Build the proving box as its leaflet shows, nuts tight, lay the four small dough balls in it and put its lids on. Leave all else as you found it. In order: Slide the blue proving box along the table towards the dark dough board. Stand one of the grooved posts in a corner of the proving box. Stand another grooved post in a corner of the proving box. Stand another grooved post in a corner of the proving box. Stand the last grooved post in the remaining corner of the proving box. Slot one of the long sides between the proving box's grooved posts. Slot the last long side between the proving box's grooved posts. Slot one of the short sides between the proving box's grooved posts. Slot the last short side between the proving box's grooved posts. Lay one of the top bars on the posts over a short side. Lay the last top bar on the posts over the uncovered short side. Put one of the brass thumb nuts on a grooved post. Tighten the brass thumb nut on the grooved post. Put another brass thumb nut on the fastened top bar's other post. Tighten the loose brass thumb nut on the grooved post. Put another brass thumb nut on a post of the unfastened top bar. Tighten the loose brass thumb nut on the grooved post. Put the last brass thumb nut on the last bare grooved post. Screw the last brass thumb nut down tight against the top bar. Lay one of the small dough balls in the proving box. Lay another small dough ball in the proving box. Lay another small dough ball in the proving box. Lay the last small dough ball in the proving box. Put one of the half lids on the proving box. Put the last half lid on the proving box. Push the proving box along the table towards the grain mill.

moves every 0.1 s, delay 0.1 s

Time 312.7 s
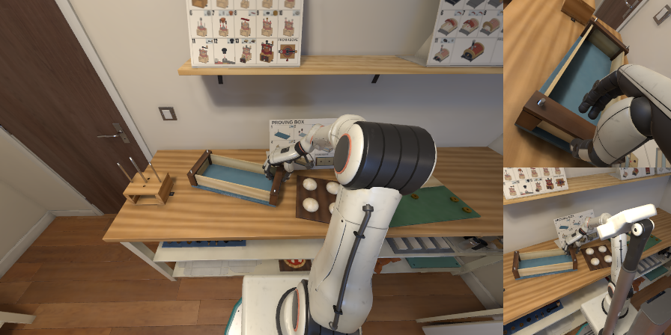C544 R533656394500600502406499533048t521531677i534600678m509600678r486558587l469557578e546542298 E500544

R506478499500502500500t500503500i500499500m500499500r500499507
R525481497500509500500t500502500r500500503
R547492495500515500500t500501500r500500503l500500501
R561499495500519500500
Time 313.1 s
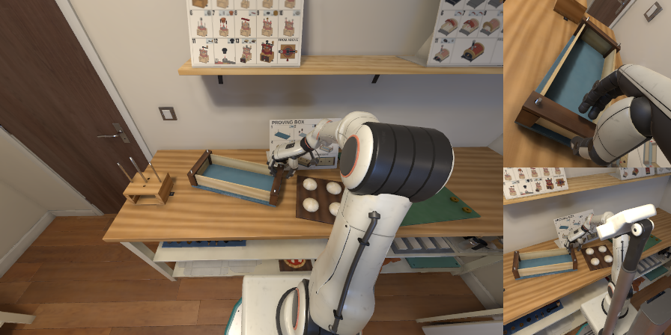C544 R541650393501600503409499542044t522534677i534599678m509599678r486557592l470556584e546541294 E500544

R564502494500520500500
R565503494500521500500
R565503494500521500500
R565503494499521499500
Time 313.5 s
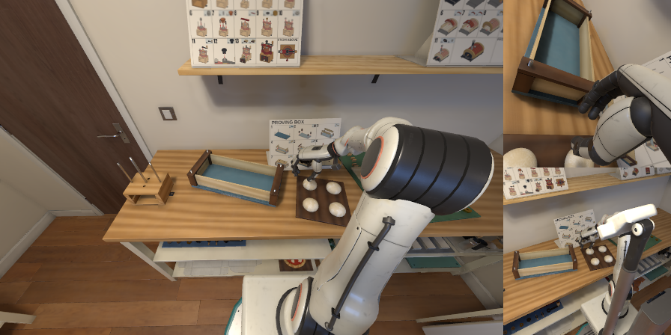C544 R568651391500600503426498567044t522534677i534599678m509599678r486557593l470555584e552540290 E500544

R564503494499521499500
R564503495500521499500
R566504495500521498500
R566504494500521498500
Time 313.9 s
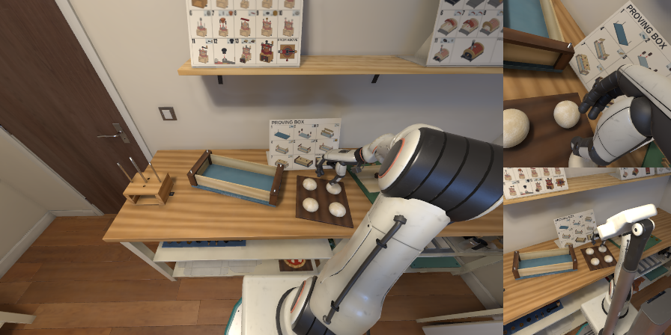C544 R596652388499600502451498587044t522534677i534599678m509599678r486557593l470555584e559541289 E500544

R564503495500521499500
R565503495500521499500
R564503495500521498500
R565503495500521498500
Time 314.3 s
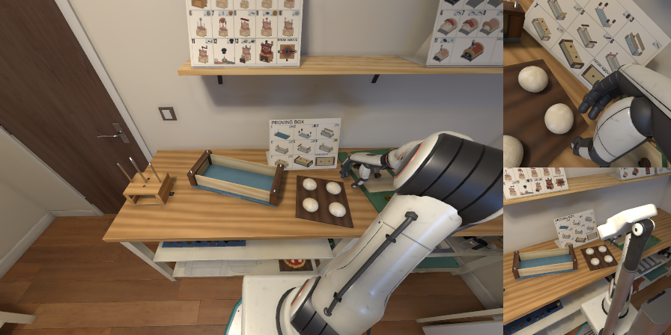C544 R624654385499600501480499598044t522534677i534599678m509599678r486557593l470555584e568544289 E500544

R566502495500521498500
R566503495500521498500
R564503495500521498500
R565502495500521498500
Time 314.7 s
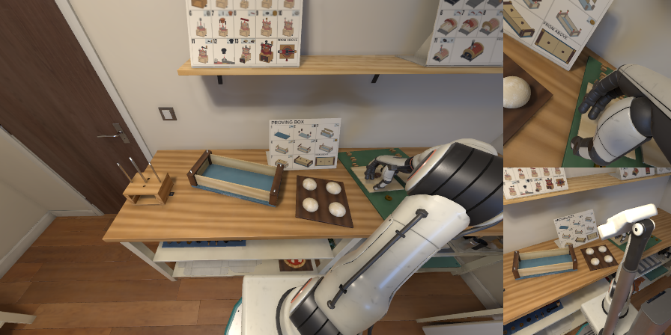C544 R652656383499600500511500599044t522534677i534599678m509599678r486557593l470555584e577550291 E500544

R565502495500521498500
R564503495500521498500
R564503496501521498500
R565502496501521498500
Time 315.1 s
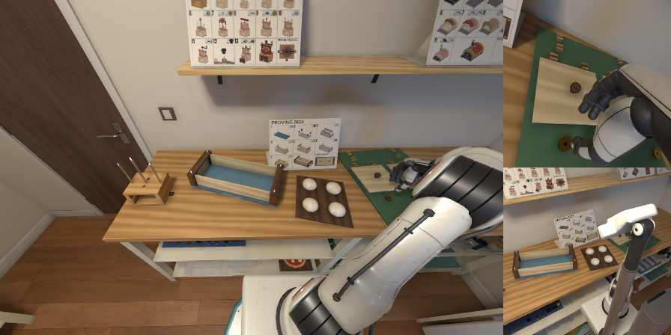C544 R681657380498600500541501591044t522534677i534599678m509599678r486557593l470555584e588558294 E500544

R563503496500521498500
R558507496500520497500
R549512497500516497500
R529517498500509498500
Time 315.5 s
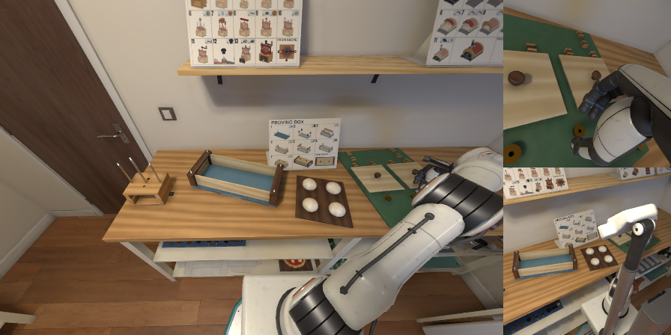C544 R706660377498600500566501575044t522534677i534599678m509599678r486557593l470555584e600573297 E500544

R512519499500504498500
R501512501
hold
hold
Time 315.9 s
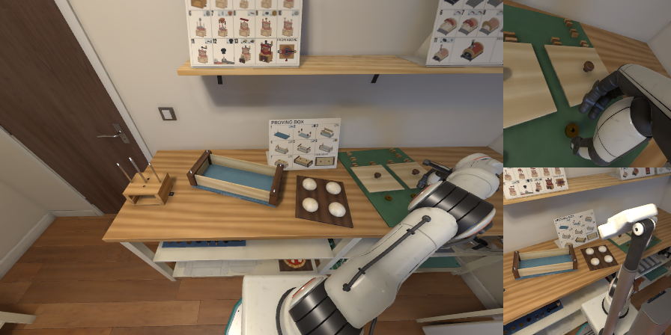C544 R712666377499600500570501571044t522534677i534599678m509599678r486557593l470555584e605581299 E500544

hold
hold
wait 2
R498499499
hold
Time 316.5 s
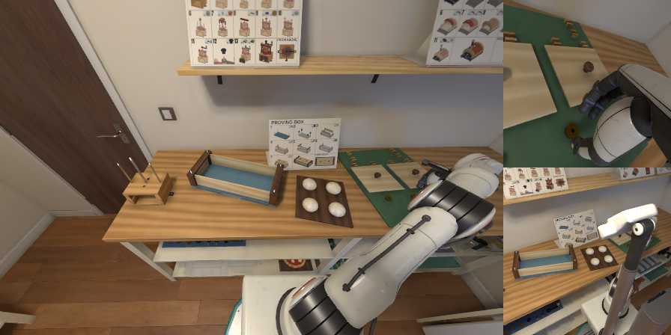C544 R712666377500600500570500571044t522534677i534599678m509599678r486557593l470555584e604581299 E500544

hold
R499498500
hold
R499503500
R498512500500500499500
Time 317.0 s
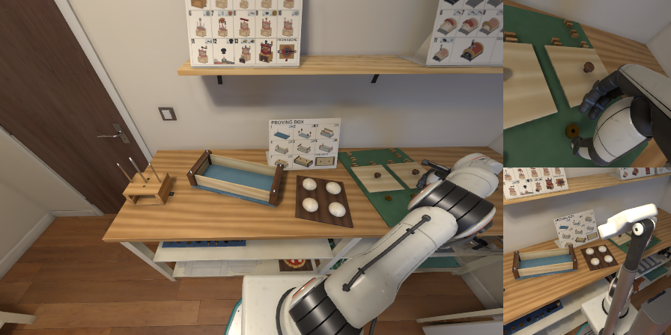C544 R712666377500600500570500571044t522534677i534599678m509599678r486557593l470555584e604581299 E500544

R498519500
R498521500
R499520499
R499515499
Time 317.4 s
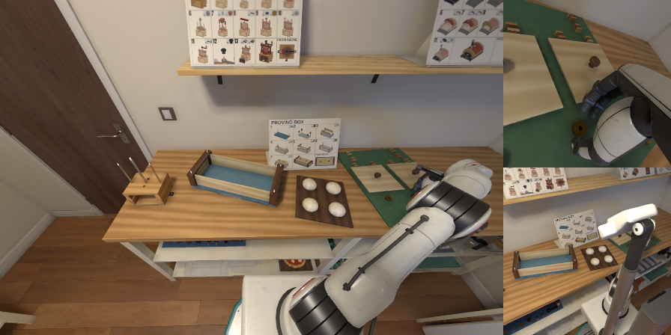C544 R711675378500600500570500571044t522534677i534599678m509599678r486557593l470555584e605583300 E500544

R499507499
R499502499
hold
hold
Rt500505500i500495500m500495500
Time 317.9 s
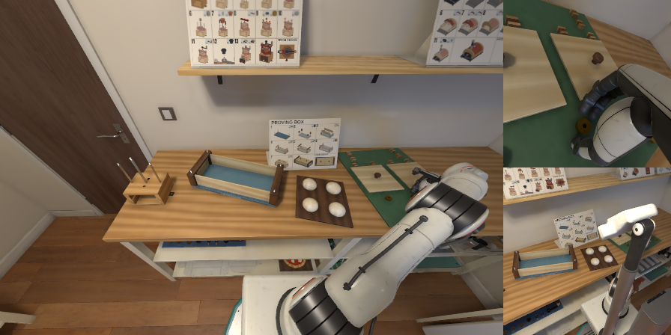C544 R712677378500600500570500571044t522534677i534599678m509599678r486557593l470555584e606584301 E500544

hold
Rt500506500i500494500m500495500
Rt500507500i500494500m500495500
Ri500494500m500495500
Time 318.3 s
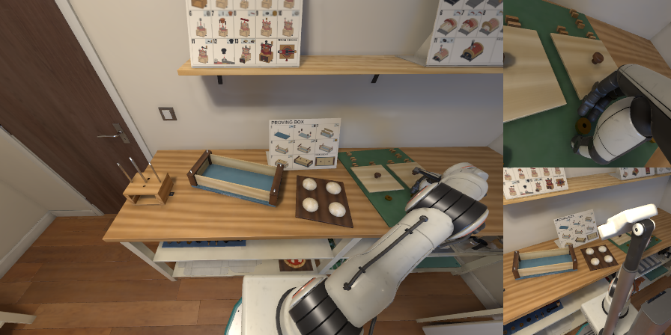C544 R712677378500600500570500571036t522536677i534593678m509594678r486557593l470555584e606584301 E500544

Rt500507499i500494500m500495500
Rt500508499i500494500m500495500
Rt500508499i500494500m500495500
Ri500494500m500495500
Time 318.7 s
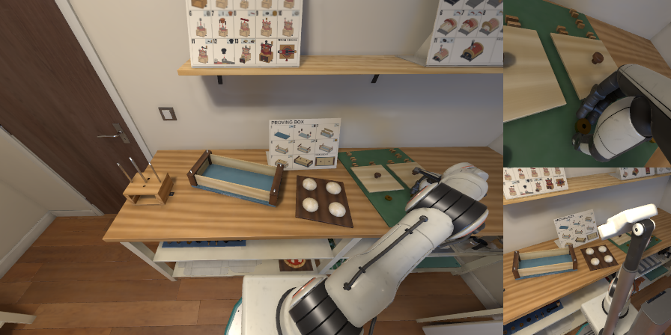C544 R712677378500600499570500571024t522541677i534585678m509587678r486557593l470555584e606584301 E500544

Ri500498499m500498499
Rt500511497i499496498m500496498r500500498l501500498
Rt501518495i498493497m500494497r500500496l501501496
R499499499t502519494i498492497m500492496r500500496
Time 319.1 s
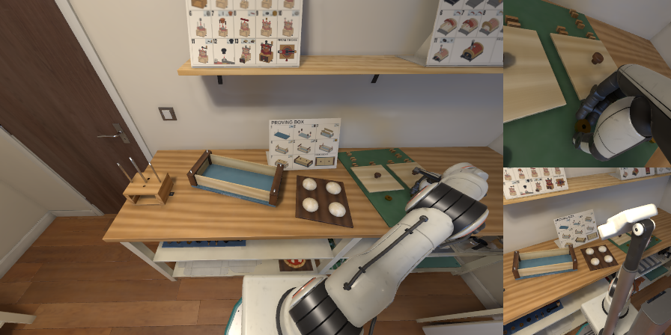C544 R712677378500600500570500571021t521542677i534583678m509586678r486557592l470556583e606584301 E500544

R499492500t502519494i499491497m500491496r499500496l501501496
R499486500t501515496i499492498m500492497r499500496l501501497
R499483499t501513497i499493498m499493497r500501496l501501497
R499487499t501512497r500501496l500501497
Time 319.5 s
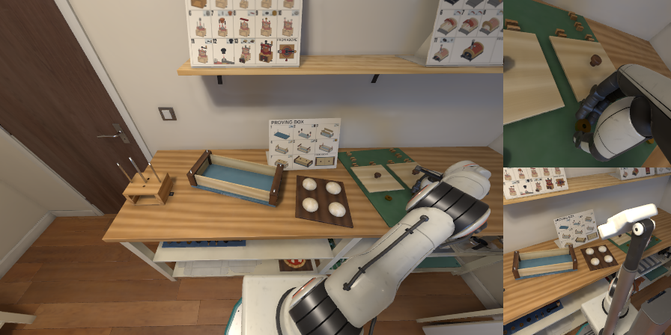C544 R711674378500600500570500571020t522544676i534583678m509586678r486557587l470557578e605583300 E500544

R499493499t501513497r500501496l500500497
Ri499494498r500501496l500501497
hold
Rr499502498l500501498
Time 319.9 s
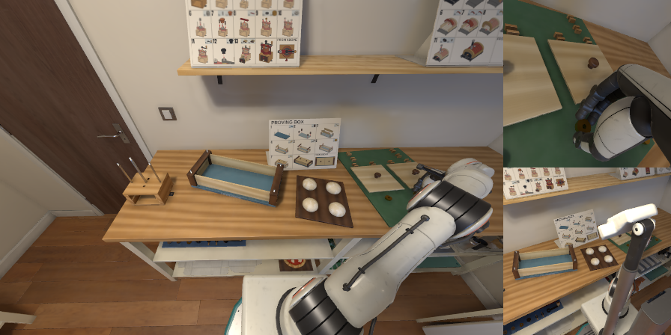C544 R711672378500600500570500571020t521543677i534583678m508586678r486558582l469558574e605582300 E500544

R498492498
R496480497
R484471495500498500500t502514496r500502498l500501499
R465471494500494500500i498494498
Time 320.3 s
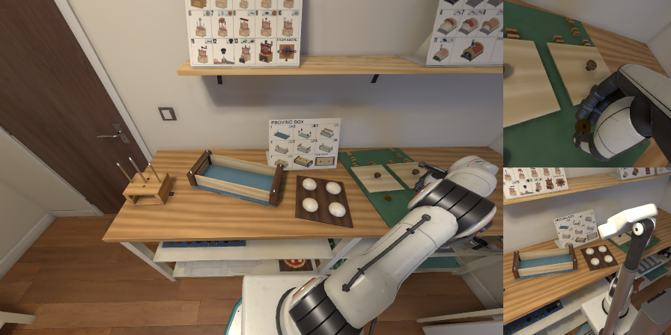C544 R710667377501600500570500571020t521543677i534583678m508586678r486560580l469559573e604580299 E500544

R447478496500489500500r500501499
R436486501500485500500t502515496i498493497m500493497
R432493505500483501500t502517496i499492498m500492497
R430496506499482502500t502518495i499491497m500491497
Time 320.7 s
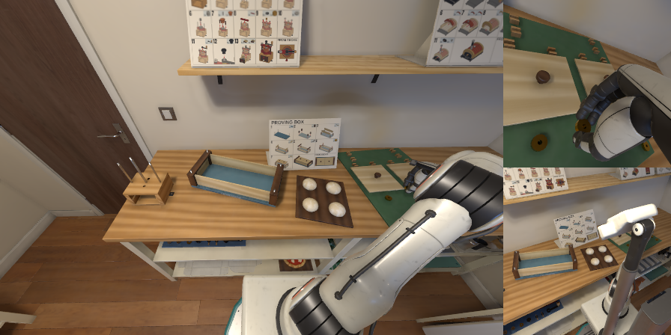C544 R688659377502600501557498582020t522544677i533583678m509586678r486561579l468560572e592562295 E500544

R430495507499482502500
R430495507499482502500
R430495507500482502500
R429495507500482503500
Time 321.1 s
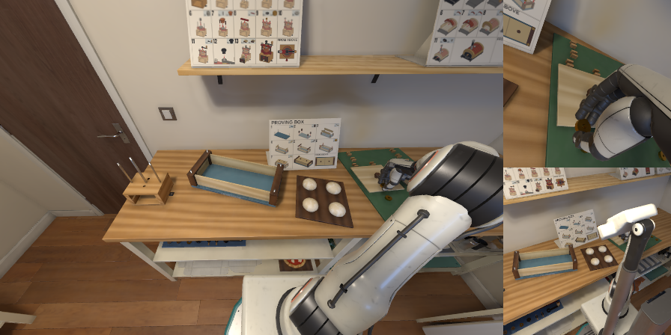C544 R659657381502600500534499594019t522544677i534583678m509586678r486561579l468560572e578550291 E500544

R430494507499482502500
R431495507499482502500
R431495506500482502500
R430495506500482502500
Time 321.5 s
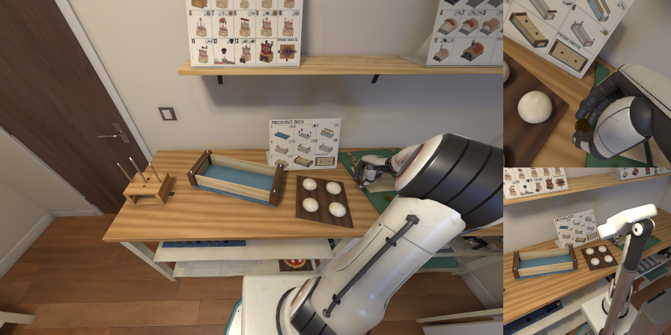C544 R629655384502600500508500600019t522544677i534583678m509586678r486561579l468560572e566543287 E500544

R431495507499482502500
R430495508499482502500
R430495507500482502500
R430495507500482502500
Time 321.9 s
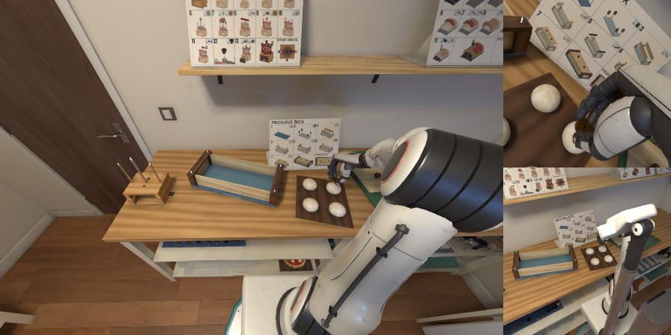C544 R600653388502600500482500598019t522544677i534583678m509586678r486561579l468560572e556539284 E500544

R432495507500482502500
R431495507499482502500
R431495506499482502500
R432494506500482502500
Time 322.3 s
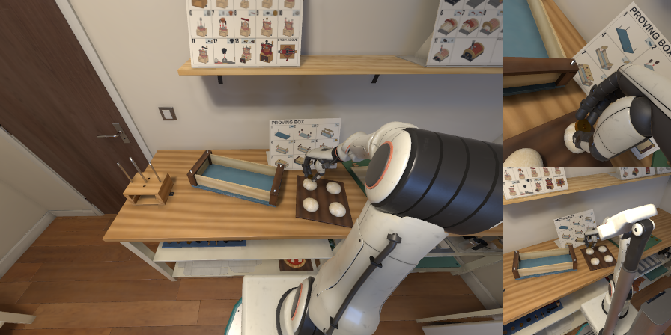C544 R574652391502600500460501591019t522544677i534583678m509586678r486561579l468560572e549537283 E500544

R431494507500482502500
R432495507500483502500
R431495507500483502500
R431494507500482502500
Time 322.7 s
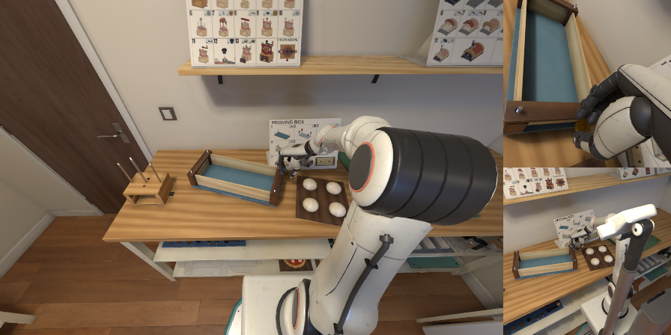C544 R541650395502600499435501576019t522544677i534583678m509586678r486561579l468560572e544537284 E500544

R432494507500482502500
R431495507500482502500
R431495507501483502500
R431495507501483502500
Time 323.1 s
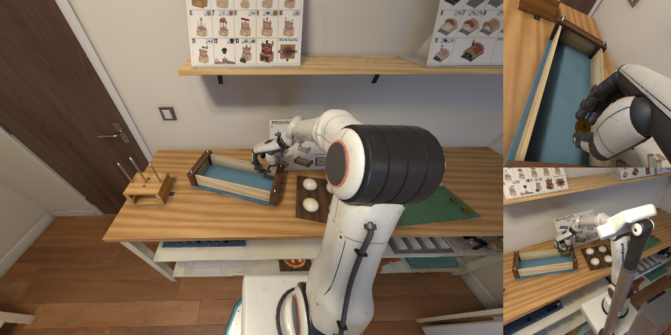C544 R515648398502600499419502558019t522544677i534583678m509586678r486561579l468560572e539539290 E500544

R431494507500482502500
R431494507500482502500
R433495507500483502500
R432495506501483502500
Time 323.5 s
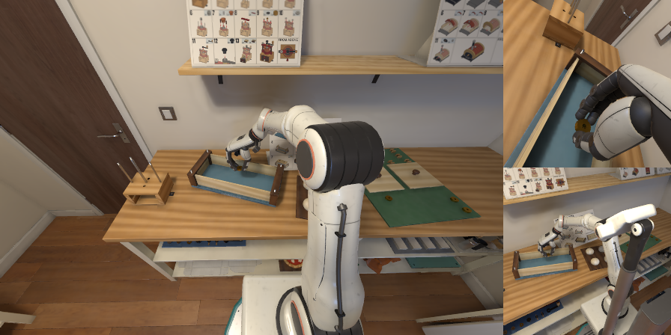C544 R482645403501600499405502532019t522544677i534583678m509586678r486561579l468560572e531543300 E500544

R431494506501483502500
R432494507500483502500m499490495
R435495507500483502500
R439496506500485501500
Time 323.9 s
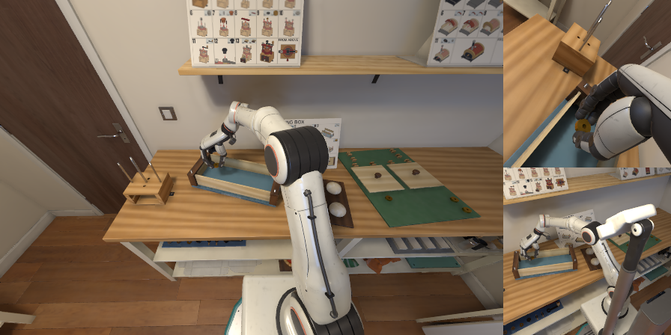C544 R453643406501600499400501506019t522544677i534583678m509585678r486561579l468560572e520553313 E500544

R446496505501487501500
R455497504501489502500
R465499504500491502500
R470499504500492502500
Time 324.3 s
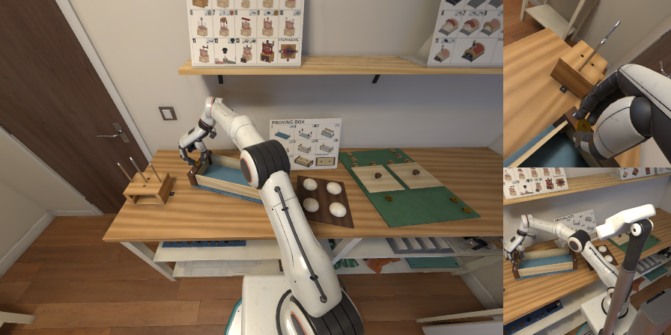C544 R431642409501600499401501487019t522544677i534583678m508585677r486561579l468560572e508569324 E500544

R474505502500493501500
R483512501501496501500
R493512500501498501500
R498504499
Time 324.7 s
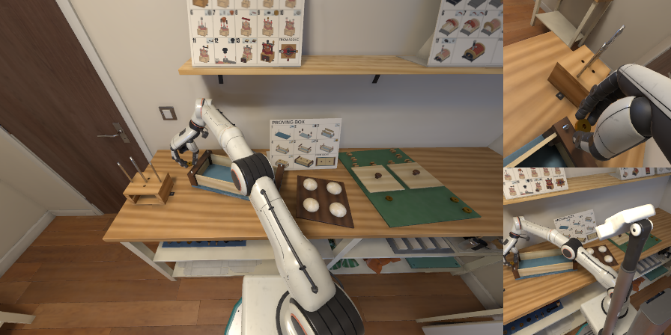C544 R422645410501600500402501479019t522544677i534583678m508585677r486561579l468560572e500584330 E500544

Rt502516496i498493498m500492497
Rt501513497i498494498m500494498
hold
hold
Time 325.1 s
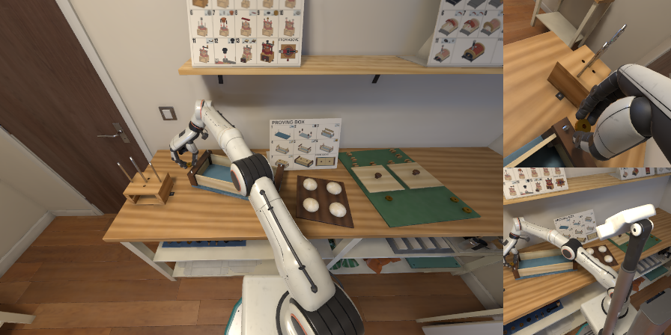C544 R421646410500600500402500478020t522543677i533583678m509585678r486561579l468560572e500585331 E500544

R502499499
R503499499
R503498498
R503498498
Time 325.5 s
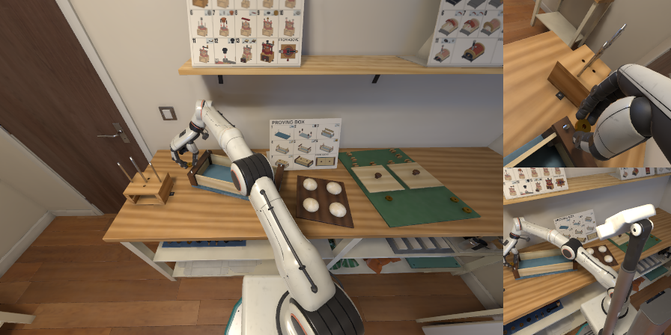C544 R421647410500600500402500478020t522543677i533583678m509586678r486561579l468560572e500585330 E500544

hold
R501499499
hold
R502500493
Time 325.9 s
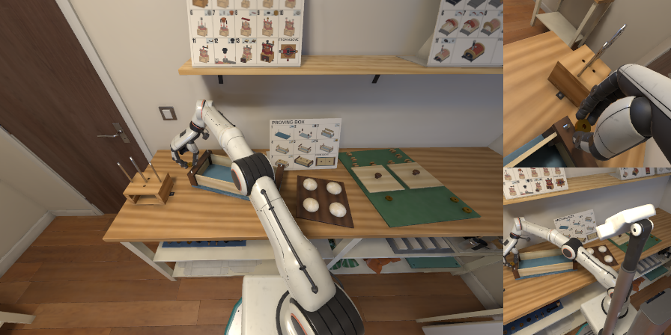C544 R421646410500600500402500478020t522543677i533583678m509586678r486561579l468560572e500584330 E500544

R504502487
R505503486t501514496m500493497
R504505490
R502506494499500500500i499494498
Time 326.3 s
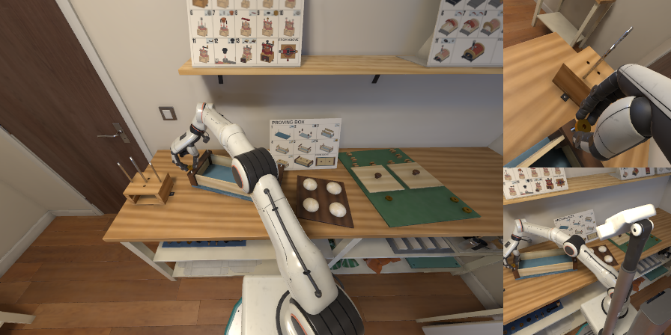C544 R422648407500600500402500478020t522543677i533583678m509586678r486561579l468560572e502578327 E500544

R501506497t501513497
R502504499
Rt501514496
R501501499
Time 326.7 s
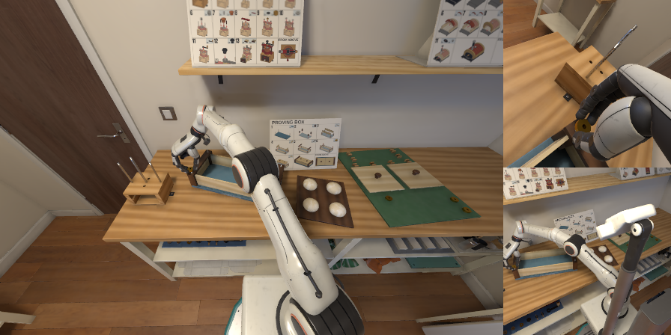C544 R423650405500600499402500478020t522543677i533583678m509585678r486561579l468560572e502577326 E500544

hold
hold
hold
R501501499
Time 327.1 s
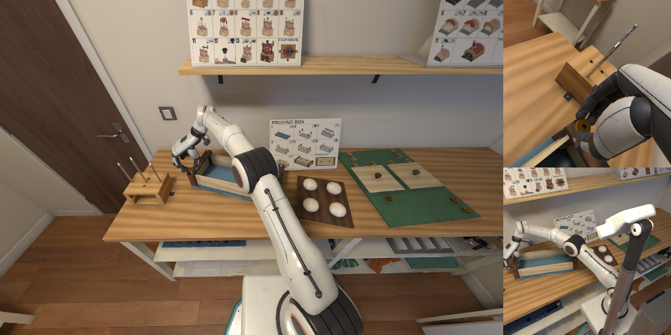C544 R423651405500600499402500478020t522543677i533583678m509585678r486561579l468560572e502577327 E500544

R501504499
R501505499501500500500
R501504499501502500500
R500501499501513501500
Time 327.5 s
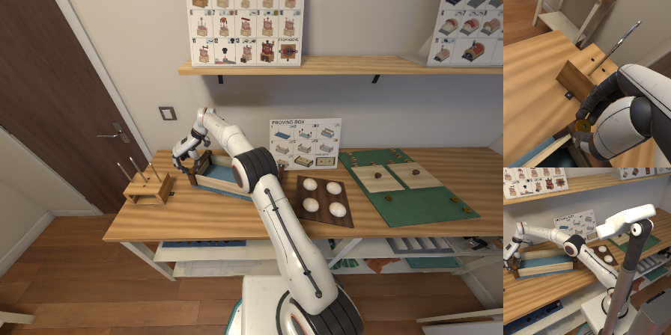C544 R423653405500600500402500479020t522543677i533583678m509585678r486561579l468560572e502577327 E500544

R500501499500525500500t501517496i499493498m500493497
R500500499500532500500t501520495i499492498m500492497
R500500499501536500500i499493498
R500500499502536500500m499492497
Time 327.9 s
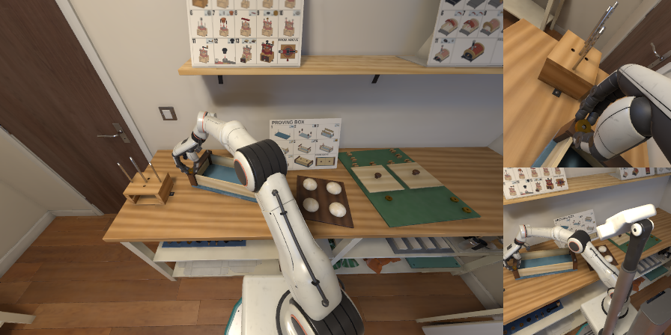C544 R422653406500600498401501516019t521543677i534582678m509585677r486561579l468560572e504566320 E500544

R500500499502532500500
R501500499502528500500
R501500499501525500500
R500500499501523500500
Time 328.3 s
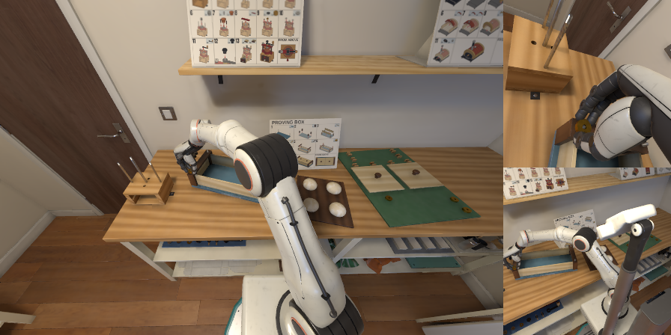C544 R423653406500600499419501559019t521543677i534582678m509585678r486561579l468560572e506556309 E500544

R500500499501522499500
R500500499502522499500
R500501499501521499500t504519495
R501500499501521499500
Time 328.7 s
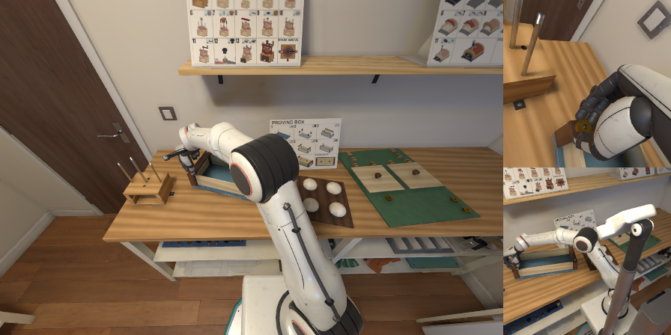C544 R422653406499600499443500582019t520543677i534582678m509585678r486561579l468560572e504553304 E500544

R501500500501523499500
R500500499501525499500
R500500500501529499500
R500500500501533499500
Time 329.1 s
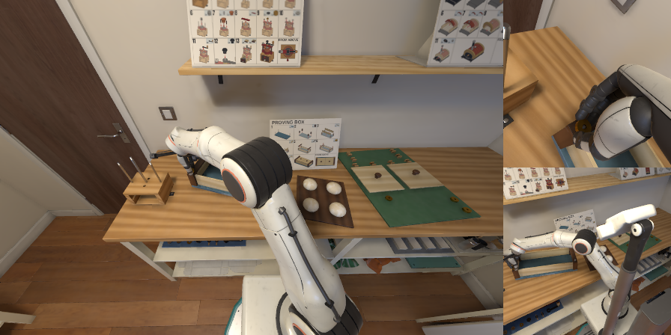C544 R422653406499600499475501597019t521543677i534582678m509585678r486561579l468560572e501553302 E500544

R501500500501537499500
R501500500501540498500
R501499500500540498500
R501500500500539499500
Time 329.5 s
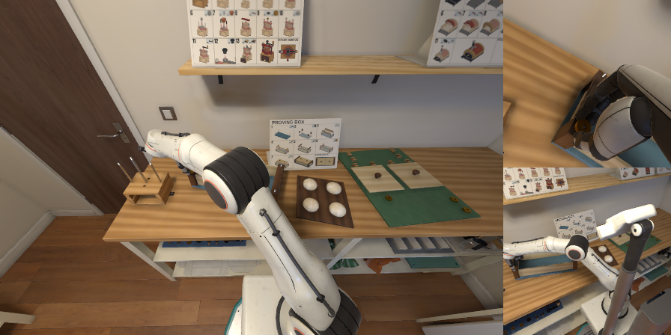C544 R423653406499600500531501595019t521543677i534582678m509585678r486561579l468560572e492559303 E500544

R501499500500535499500
R501499500500529498500
R501500500500526498500t503518495
R501500500500519499500t502509498i499497499m500496498
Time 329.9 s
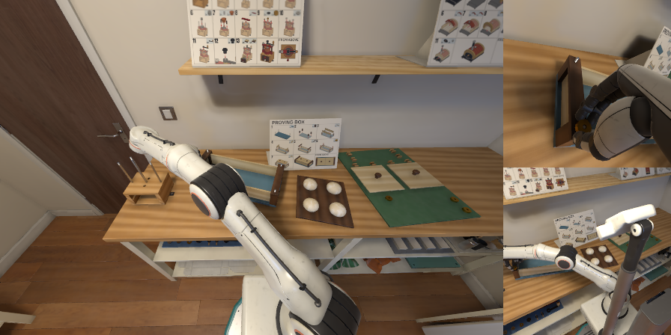C544 R423653406500600500572500569019t521543677i534582678m509585678r486561579l468560572e481576309 E500544

R501500500500512500500t501500500i500501500m500499500
R501499499499507500500t501499500m500501500
R501497499t501498500i500502500m500501500
R501495499500495500500t500498500i500502500m500502500
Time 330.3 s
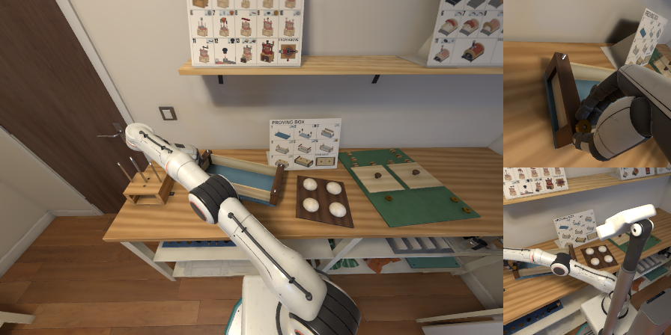C544 R423653406500600500583500556022t521542677i534583678m509588678r486561579l468560572e476589314 E500544

R501494497500487500500t500497500i500504500m500502499
R501492496500483500500i500508500m500504499r500499502l500500503
R501494497500479500500t500500499m500503500r500497509l501497506
R501496498500473500500t500501500r500498506l501496509
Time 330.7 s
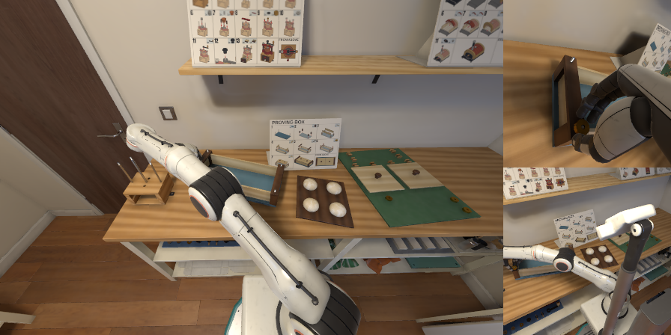C544 R423651406501600499570500571030t521539677i534590678m509591677r486560581l468560574e479580311 E500544

R502497498501468501500r500496506l501498505
R502497498501463501500r500497505
R502498498500460502500l501500502
R502498498500460502500r500500503
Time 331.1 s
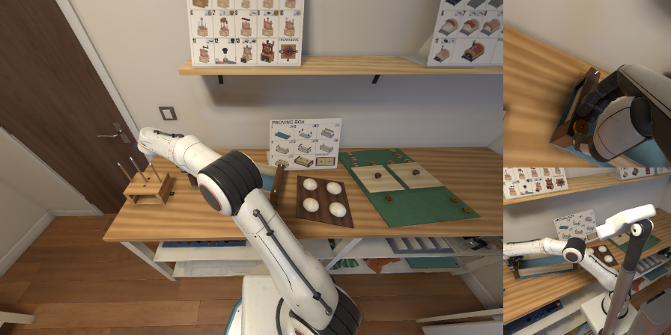C544 R423651406501600499527500596031t521540677i534592678m509592678r486555590l469557581e489563304 E500544

R503498498500462502500r500501502l500500502
R502498498500465502500r500501502l500500502
R502498499501468502500r500501502
R502497500501472502500l501499501
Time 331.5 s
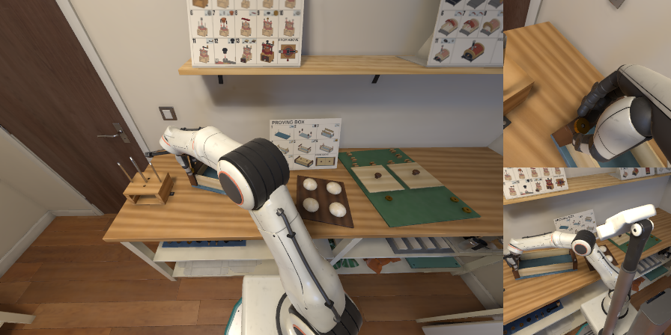C544 R423651405501600499472501596031t521540677i534592678m509592678r486556593l469556583e500553301 E500544

R502497500500476502500l501499501
R502498500499478501500
R502499500500479501500
R502499500500479502500
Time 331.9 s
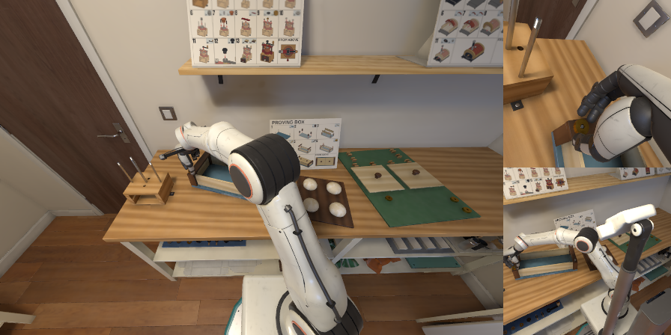C544 R423651405502600500440501580031t521540677i534592678m509592678r486557594l470555585e504552303 E500544

R502498500499478502500
R502498500499477501500
R501498500499475501500
R501499500499473501500
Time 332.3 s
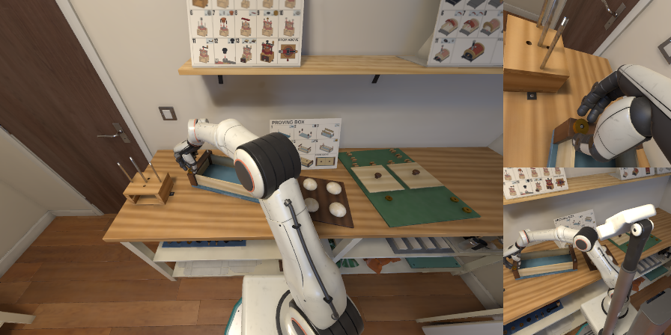C544 R423651405501600500417501556031t521540677i534592678m509592678r486557594l470555585e506554307 E500544

R501498500499470502500
R502499500499466501500
R502500500499464501500
R501503500498468501500
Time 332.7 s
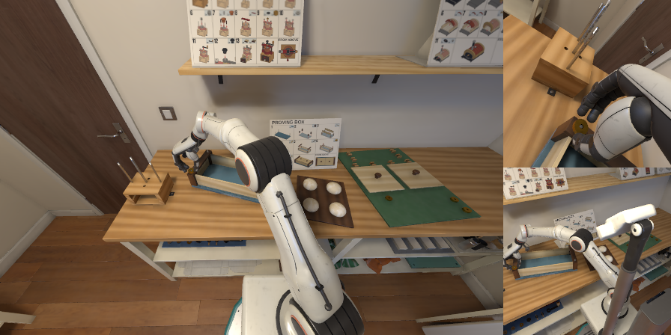C544 R423651406501600501401501511031t521540677i534592678m509592678r486557594l470555585e505562316 E500544

R501504500498475501500t500505500i500496500m500496500
R501504499498485500500t500506500i500495500m500495500
R501502499499493500500t500506500i500495500m500495500
Rt500500499i500495500m500495500
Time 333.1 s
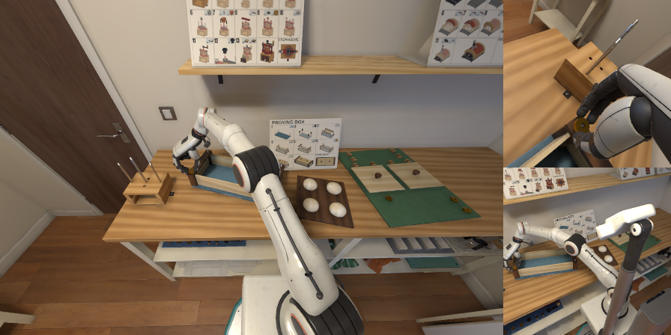C544 R423652406500600500402500480024t521543677i534588678m509588678r486557594l470555585e502575326 E500544

Ri500499500m500495500
Rm500494499
Rt501509499i499497499m500499499r500501499l500500499
Rt502515497i499494498m500497498r500500496l500500497
